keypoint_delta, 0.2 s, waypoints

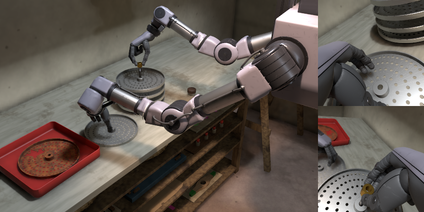R -88 663 1438, -1 95 -32, -100 -1 -1, 13, tips 15 32 124, 22 61 125, 5 58 125, -12 43 56, -28 40 51. L -210 826 1212, 27 96 12, 32 2 -95, 68, tips 15 -6 124, 24 -88 125, 5 -89 125, -11 -40 66, -27 -38 59. Base. Camera 866, 0 52 85, 100 1 0

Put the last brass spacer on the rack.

R500501501487500501512500501t503517495i499488496m500494497r500500500l500500500 L505512502497500512504500490t500492500i499507500m500507500r500500500l500500500 B500500500
